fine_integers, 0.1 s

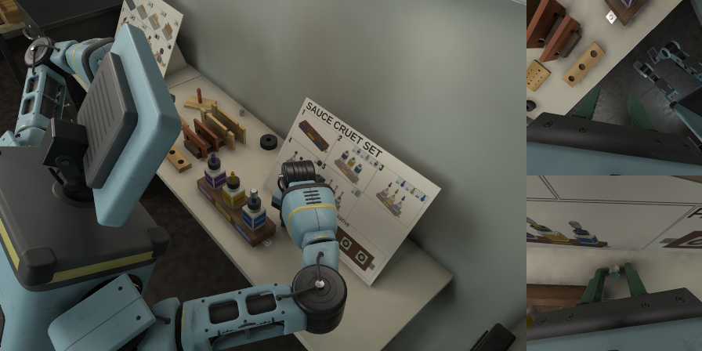R 546 -162 17, 0 1 -100, 25 -97 -1, 37. L 356 237 171, 0 0 -100, -84 -54 0, 50. Base. Camera 82 -590 897, 44 52 -73, 77 -63 1
54574,-16200,1669,-31015,-3998,-25,3660,35619,23722,17104,27572,-15043,5,4980,0,0,0

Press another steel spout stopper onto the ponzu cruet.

54536,-16243,1694,-31013,-3997,-28,3660,35603,23723,17113,27573,-15042,8,4980,-21,7,1
